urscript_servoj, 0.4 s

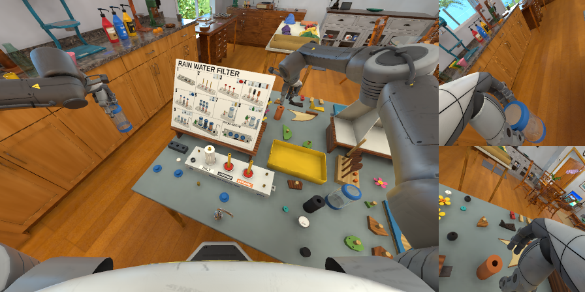R joints 89 45 -101 44 -102 64 -105, 836 -359 141, 0 0 -100, 64 -77 0, 52, tips 13 17 134, 25 85 135, 7 85 135, -11 44 71. L joints 82 91 -90 119 58 -59 79, 638 440 224, 0 0 -100, -94 -34 1, 51, tips 13 -16 134, 26 -84 136, 7 -83 135, -11 -47 60. Torso joints 720. Base. Head 0 50. Camera 134 1 594, 64 0 -77, 0 -100 0
servoj([1.5616, 0.7834, -1.7636, 0.7644, -1.7743, 1.1144, -1.8299]) # right
rq_move(128) # right
set_thumb([0.013, 0.017, 0.134]) # right
set_index([0.025, 0.085, 0.135]) # right
set_middle([0.007, 0.085, 0.135]) # right
set_ring([-0.011, 0.044, 0.071]) # right
servoj([1.4244, 1.5800, -1.5718, 2.0716, 1.0149, -1.0363, 1.3864]) # left
rq_move(130) # left
set_thumb([0.013, -0.016, 0.134]) # left
set_index([0.026, -0.084, 0.136]) # left
set_middle([0.007, -0.083, 0.135]) # left
set_ring([-0.011, -0.047, 0.060]) # left
set_torso([0.720])
set_base([0.000, 0.000, 0.0000])
set_head([-0.0013, 0.8741])

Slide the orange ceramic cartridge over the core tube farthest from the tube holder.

servoj([1.5139, 0.7231, -1.7513, 0.6500, -1.7667, 1.0768, -1.8757]) # right
rq_move(127) # right
set_index([0.025, 0.085, 0.136]) # right
servoj([1.4247, 1.5793, -1.5717, 2.0706, 1.0156, -1.0365, 1.3858]) # left
rq_move(167) # left
set_thumb([0.014, -0.033, 0.131]) # left
set_index([0.025, -0.075, 0.135]) # left
set_middle([0.007, -0.075, 0.134]) # left
set_ring([-0.011, -0.046, 0.060]) # left
set_base([0.000, 0.000, 0.0001])
